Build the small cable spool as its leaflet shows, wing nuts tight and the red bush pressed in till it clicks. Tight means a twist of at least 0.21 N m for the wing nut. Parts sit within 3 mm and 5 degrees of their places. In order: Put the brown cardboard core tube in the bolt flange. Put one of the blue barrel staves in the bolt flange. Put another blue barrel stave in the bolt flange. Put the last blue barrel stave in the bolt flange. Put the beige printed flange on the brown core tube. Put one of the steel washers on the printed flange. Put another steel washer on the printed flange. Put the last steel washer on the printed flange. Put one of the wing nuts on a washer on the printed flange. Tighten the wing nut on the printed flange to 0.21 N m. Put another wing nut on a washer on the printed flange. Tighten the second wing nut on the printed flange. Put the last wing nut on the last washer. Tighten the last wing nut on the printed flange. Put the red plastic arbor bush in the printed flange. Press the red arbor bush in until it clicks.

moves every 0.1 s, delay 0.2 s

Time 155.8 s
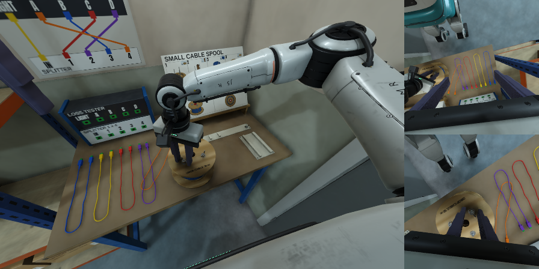C546 R483603316500600500401500510034e557520317 L422531288500600500404500472128e388483224

R500500500500455500500e498501500
R500500500500469500466
R500500500500486500500
hold
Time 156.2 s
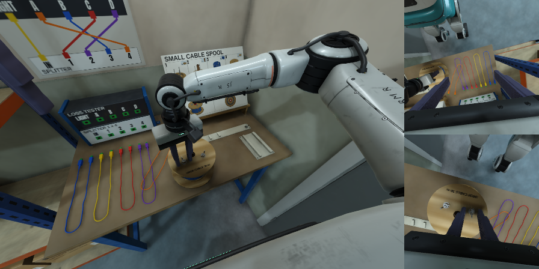C546 R483603316500600500419500441034e557522317 L422531288500600500404500472128e388483224

hold
hold
hold
R500500500500513500500
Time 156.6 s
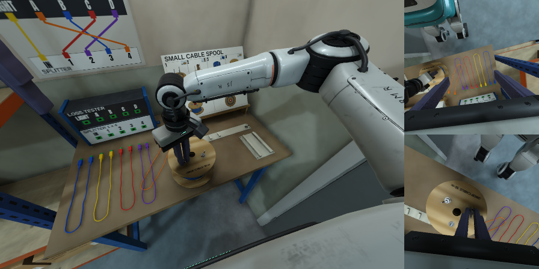C546 R483603316500600500424500435013e557522317 L422531288500600500404500472128e388483224

R500500500500537500500
R500501500500553500500
R500501500500557500500
R500501500500557500500e498493499
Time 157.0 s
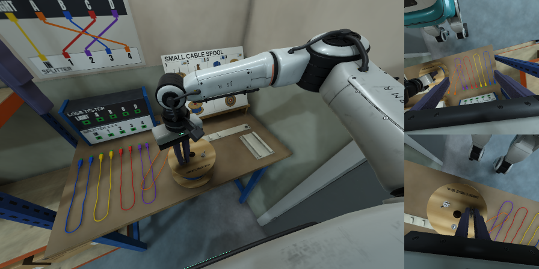C546 R483603316500600500405500468013e557521317 L422531288500600500404500472128e388483224

R500501500500557500500
R500501500500558500500
R500501500500558500500e498492498
R500501500500557500500
